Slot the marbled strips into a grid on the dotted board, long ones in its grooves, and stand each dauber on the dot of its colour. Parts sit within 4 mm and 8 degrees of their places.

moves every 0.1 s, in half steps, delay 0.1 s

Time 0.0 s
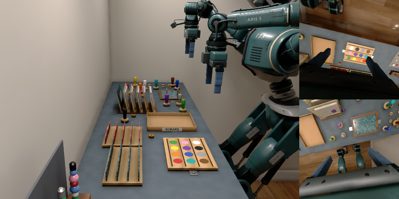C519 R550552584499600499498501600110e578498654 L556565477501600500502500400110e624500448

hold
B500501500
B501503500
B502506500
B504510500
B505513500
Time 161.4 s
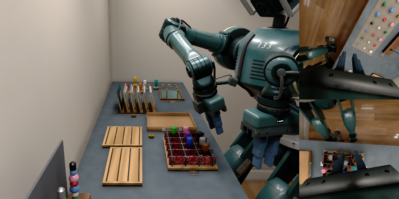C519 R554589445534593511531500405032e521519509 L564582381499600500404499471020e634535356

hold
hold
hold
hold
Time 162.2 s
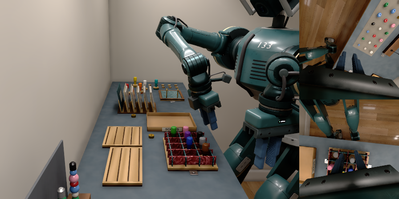C519 R548589456532594510536498407032e516517521 L564582381500600500404500470020e635535357

R452496597495486505500
R453494599494486503500
R453494599494486503500
R453496599497486505500
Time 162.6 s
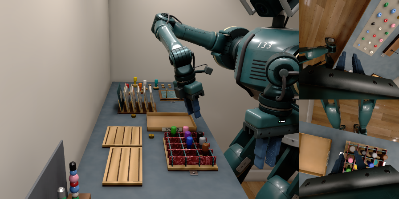C519 R539587475529595508545494411032e513515539 L564582381500600500404500470020e635535357

R453496599497486505500
R453494599495486505500e520498604
R453494599495486505500
R453494599497486505500
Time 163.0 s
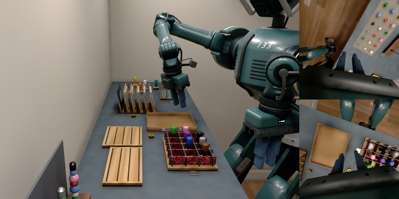C519 R528586499524597507555492417032e517516568 L564582381500600500404500470020e635535357

R453496599497484505500
R452496597497484505500
R452494597497486505500
R453494599497486505500e552516575
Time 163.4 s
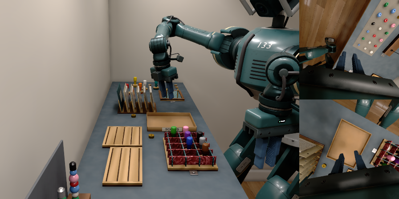C519 R518585520520598505564491424032e527520588 L564582381500600500404500470020e635535357

R453494599497486505500
R453494599497486505500
R453496599499486504500
R452496597499484504500
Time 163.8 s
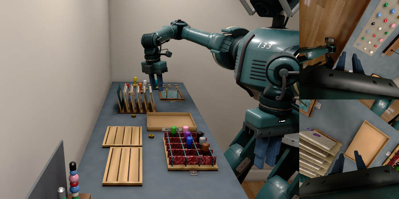C519 R507584542516599504572491432032e539525602 L564582381500600500404500470020e635535357

R452494597497484505500
R453494599497486505500
R453494599497486505500
R452496597497484505500
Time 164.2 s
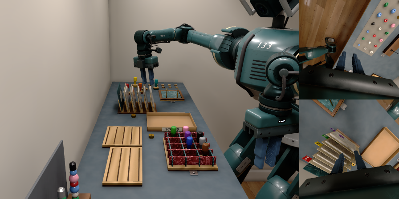C519 R498583560512599503579492439032e546529608 L564582381500600500404500470020e635535357

R452498597499484506500
R452498597499486506500e515502508
R452500597499486504500
R452502597497484505500
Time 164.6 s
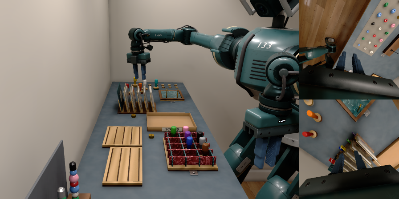C519 R488582581508600502585494448032e551532612 L564582381500600500404500470020e635535357

R452508597497484507500
R452510597499484506500
R452518595499486506500
R454524592499486506500
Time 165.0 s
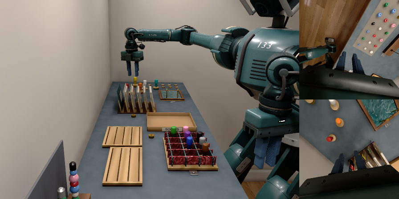C519 R478584603504600501591496459032e551532611 L564582381500600500404500470020e635535357

R457538586499486506500
R461550573499488504500
R473554547501492504500e466504477
R485548523501494504500e482504487
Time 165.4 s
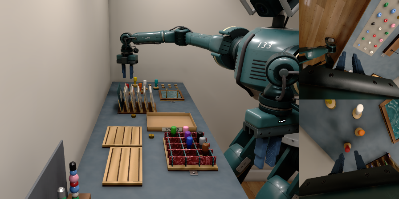C519 R470593620501600499594499467032e543532607 L564582381500600500404500470020e635535357

R493528505
hold
R498502498
hold
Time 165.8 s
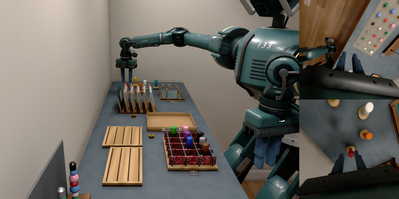C519 R468598622500600500595500468032e541533605 L564582381500600500404500470020e635535357

R500502498
R500514490
R503526483
R502532488
R501532496
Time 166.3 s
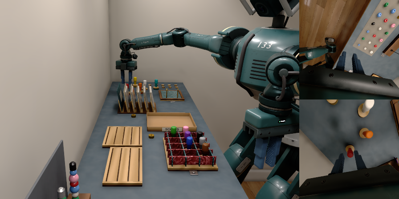C519 R469602620500600500595500468032e541534605 L564582381500600500404500470020e635535357

R500520498
hold
R500500500
R500500500502500500482
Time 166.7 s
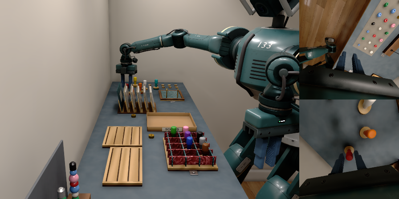C519 R469606619500600500595500468032e541535605 L564582381500600500404500470020e635535357

hold
hold
hold
hold
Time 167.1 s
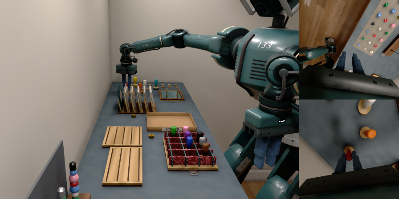C519 R469606619500600500595500468019e541535605 L564582381500600500404500470020e635535357

hold
R500464500500500500493
R500426498
R504406487500502500504
R508404470
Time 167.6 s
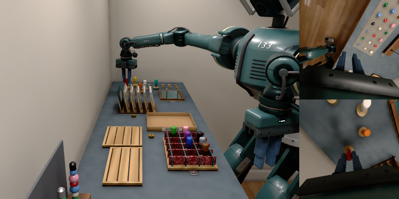C519 R469595619500600500595501468019e542533606 L564582381500600500404500470020e635535357

R514414447
R523430426
R527448411
R529464402
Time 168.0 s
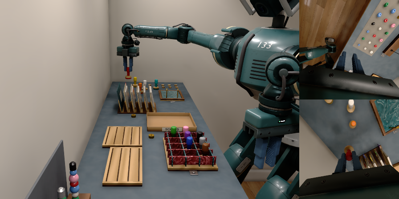C519 R473578606499600501595501468019e547530609 L564582381500600500404500470020e635535357

R531476398
R530484396e502490500
R530490394
R532494392
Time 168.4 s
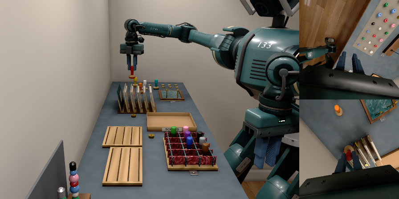C519 R479573584500600501595500468019e549529610 L564582381500600500404500470020e635535357

R532500394
R530502394
R530504392e472480478
R532506394e469474472
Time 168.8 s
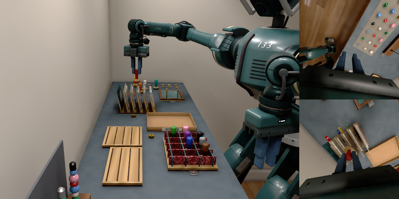C519 R486572561500600501595500468019e545527607 L564582382500600500404500470020e635535357

R532506396
R530508396
R530510394
R530514394498500502500
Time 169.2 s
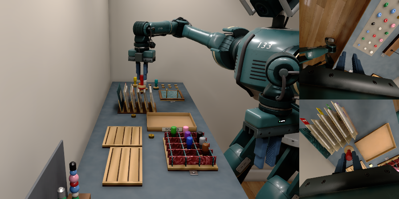C519 R493574538501600501595500468019e537521600 L564582381500600500404500470020e635535357

R530514394e454474438
R532512396e455472432
R532512396e453480422
R532512396e457484418
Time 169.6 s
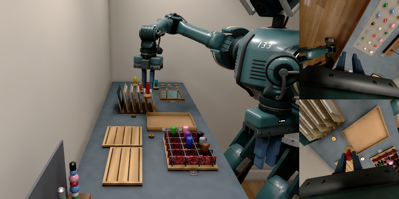C519 R501577512500600501595501468019e525515583 L564582381500600500404500470020e635535357

R530514396e460486411
R530512394e465488406
R532512394e471492403
R532512396e477494402
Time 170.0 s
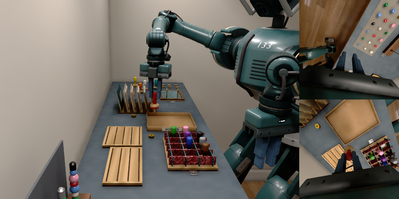C519 R508580490500600501595500467019e517512562 L564582381500600500404500470020e635535357

R530514396
R530512396500498500500
R532514396
R532512396
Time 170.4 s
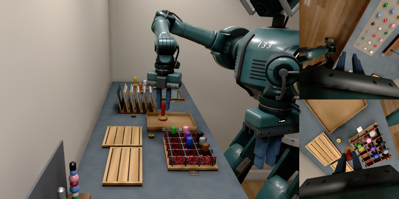C519 R514583470500600502595500468019e514512545 L564582381500600500404500470020e635535357

R532514396
R531516398
R530522404
R525528417
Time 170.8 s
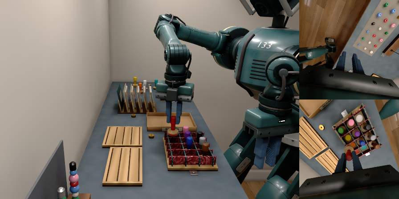C519 R521587445500600502595500468019e517517517 L564582381500600500404500470020e635535357

R516532445e520518444
R506530473
R501518492
hold
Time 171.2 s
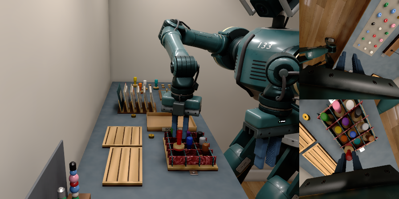C519 R524593437500600501595500468019e520521509 L564582381500600500404500470020e635535357

hold
hold
R498510500
R498520500
R500530500
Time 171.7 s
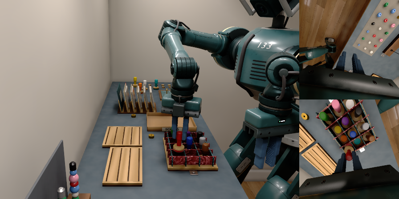C519 R523593437500600501595500468019e520521509 L564582381500600500404500470020e635535357

R500536500
R500534500
R500526500
R500518500
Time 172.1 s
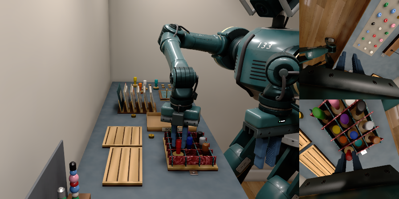C519 R523600437500600501595500468019e520525508 L564582381500600500404500470020e635535357

R500512500
R500506500
hold
hold
R500506500500500498513
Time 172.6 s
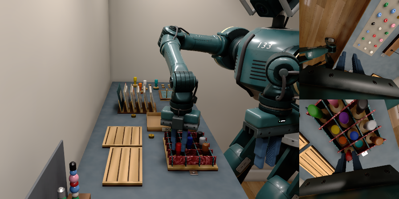C519 R523603437500600501595500468019e520526508 L564582382500600500404500470020e635535357

hold
R500502500500500500500
hold
hold
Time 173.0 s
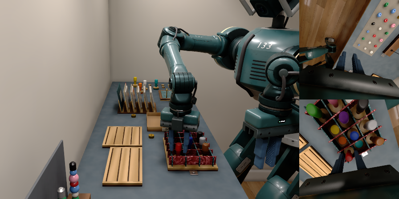C519 R523603437501600501595500468032e520527508 L564582381500600500404500470020e635535357

hold
R500466500
R497436509
R491440544
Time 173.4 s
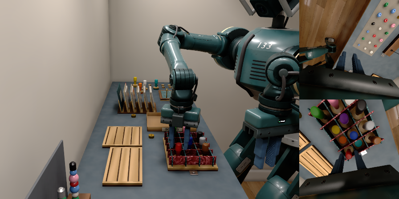C519 R523596437501600501595500468032e519523509 L564582381500600500404500470020e635535357

R484464581
R479480600
R480488604
R480490606
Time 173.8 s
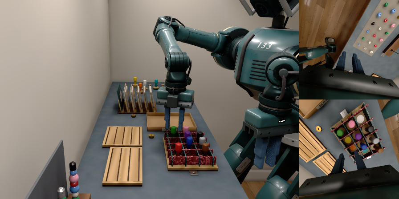C519 R520591457500600501595500468032e514517529 L564582381500600500404500470020e635535357

R480492606e494482602
R480492606
R480492604
R480492604
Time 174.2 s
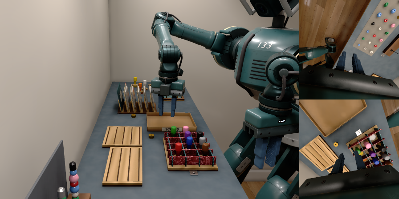C519 R516589477501600500595500468032e514514546 L564582381500600500404500470020e635535357

R480492604
R480492604e530500603
R480492606e538502601
R480492604
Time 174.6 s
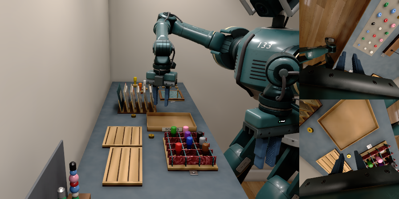C519 R511587503500600500595500468032e521515575 L564582381500600500404500470020e635535357

R480492604
R480492606
R480492606
R480490604
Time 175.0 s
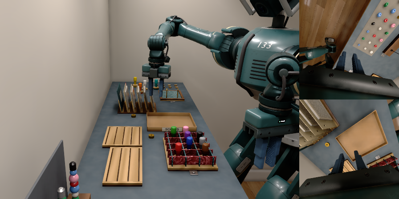C519 R507586523501600500595499468032e529519591 L564582381500600500404500470020e635535357

R480490604
R482492604
R480492606
R480492606
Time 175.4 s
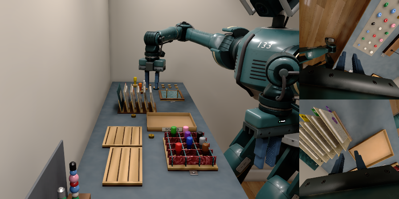C519 R503584546500600500595500469032e544526606 L564582381500600500404500470020e635535357

R480492604
R480492604
R480494604
R482496604500502500500
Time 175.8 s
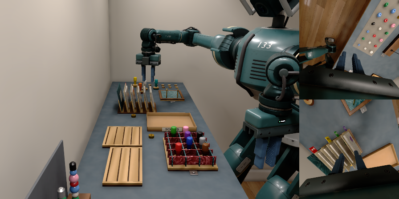C519 R499582569500600500595500469032e556534614 L564582381500600500404500470020e635535357

R482498604
R480500604
R480502604
R480506604
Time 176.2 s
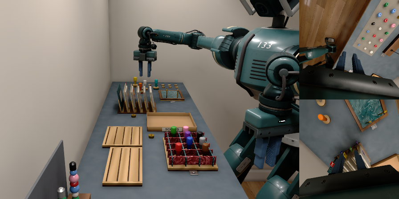C519 R494582592500600499595500468032e564538617 L564582381500600500404500470020e635535357

R480510602e504508499
R482518602e497504496
R481526600e493498497
R482540590e487492496
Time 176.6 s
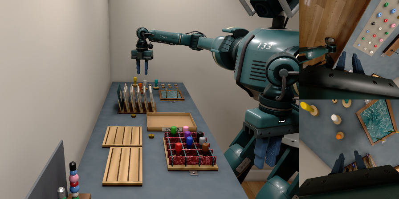C519 R490585614500600499595500468032e565540617 L564582381500600500404499470020e635535357

R483554575e483492495
R490554550e485496494
R496548525
R497528509
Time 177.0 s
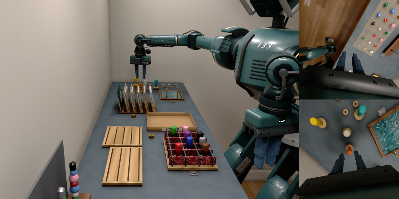C519 R488595628500600500595500468032e562538616 L564582382500600500404500470020e635535357

R498510500
hold
hold
hold
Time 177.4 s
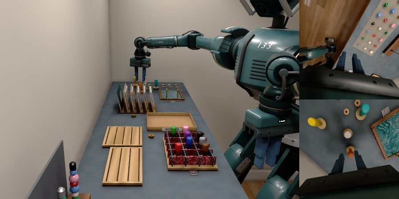C519 R487598629500600500595500468032e562538616 L564582381500600500404500470020e635535357

hold
R500514488
R499530480500498498500
R500536486
R499534494500500500500
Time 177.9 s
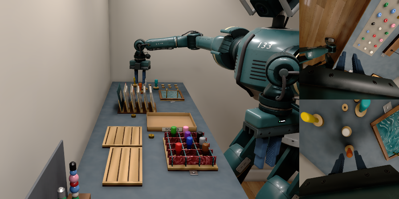C519 R487602626500600500595500469032e561538616 L564582381500600500404500470020e635535357

R500522498
hold
hold
R500500502500500500482
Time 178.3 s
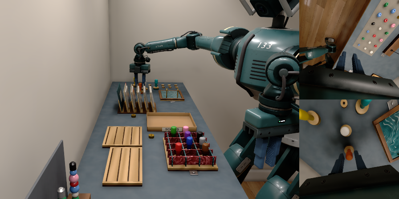C519 R487606626500600500595500468032e561538616 L564582381500600500404500470020e635535357

hold
R500500500
hold
hold
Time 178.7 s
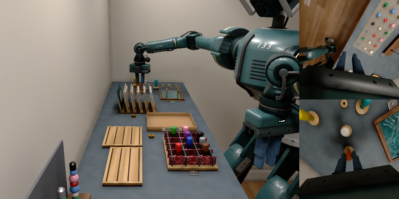C519 R487606626500600500595500468019e561538616 L564582381500600500404500470020e635535357

hold
R500464500500500500493
R499426496
R503404483
R507404467
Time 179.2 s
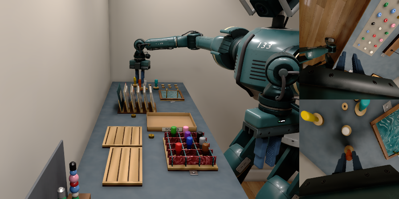C519 R487598626500600500595500468019e562538616 L564582382500600500404500470020e635535357

R511416440500500500504
R515434417
R519452404
R520466398
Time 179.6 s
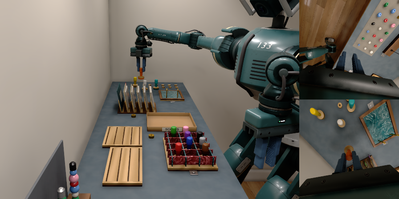C519 R490580613499600500595501468019e564538617 L564582381500600500404500470020e635535357

R519476392
R521484389
R521490389
R521494389
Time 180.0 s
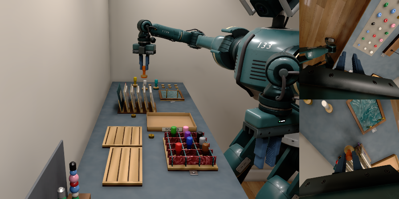C519 R495573588500600501595500468019e561537616 L564582381500600500404500470020e635535357

R521498387
R521502387e463474482
R521504387e458466476
R523504387
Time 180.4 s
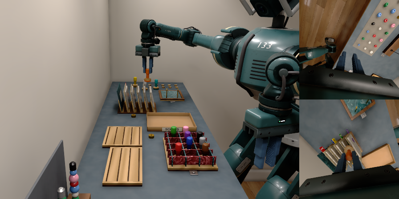C519 R499573567500600501595500468019e555533614 L564582381500600500404500470020e635535357

R521506389
R521508389
R521510389
R521510389e438462441
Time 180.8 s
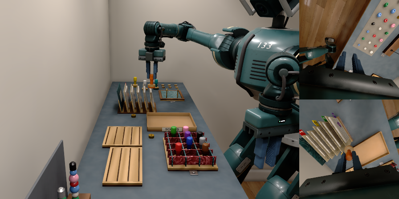C519 R505574540501600501595500468019e540524603 L564582381500600500404500470020e635535357

R523510389498500500500e439462433
R521510389e439466422
R521510387
R521510387
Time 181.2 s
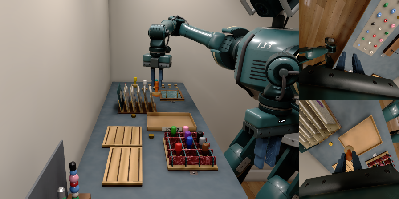C519 R509576519500600501595500468019e530518591 L564582381500600500404500470020e635535357

R521510389
R521510391
R521510389e467484394
R523510389
